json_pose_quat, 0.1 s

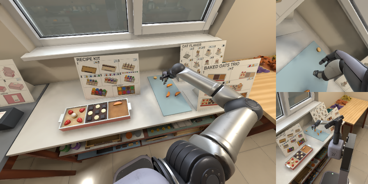R 500 -430 94, 1 1 -100, 95 -32 0, 13, tips 13 21 105, 13 57 106, 5 37 62, -8 34 55. Base. Head -26 49. Camera 120 -36 568, 59 -28 -76, -43 -90 0
{"arm": {"position": [0.500, -0.430, 0.094], "rotation": [0.001, -0.813, -0.583, -0.004], "gripper": 0.013, "thumb": [0.013, 0.021, 0.105], "index": [0.013, 0.057, 0.106], "middle": [0.005, 0.037, 0.062], "ring": [-0.008, 0.034, 0.055]}, "base": [0.000, 0.000, 0.000], "head": [-0.446, 0.857]}

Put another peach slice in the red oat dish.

{"arm": {"position": [0.500, -0.487, 0.075], "rotation": [-0.001, -0.820, -0.572, -0.001], "gripper": 0.014, "middle": [0.005, 0.037, 0.061]}, "head": [-0.447, 0.857]}
